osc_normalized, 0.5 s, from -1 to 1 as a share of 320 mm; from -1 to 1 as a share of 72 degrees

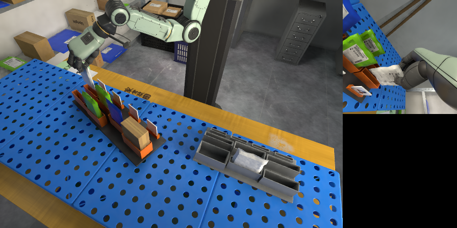R 504 -443 283, -11 -50 -86, 91 -39 11, 8, tips 20 42 148, 31 70 149, 8 69 149, -13 51 68. Camera 1048 94 774, -62 -18 -76, -29 96 1

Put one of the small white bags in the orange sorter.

[0.000, 0.000, -0.028, 0.005, -0.002, -0.001, 1.00, 0.000, 0.000, 0.000, 0.000, 0.000, 0.000, 0.000, 0.000, 0.000, 0.000, 0.000, 0.000]
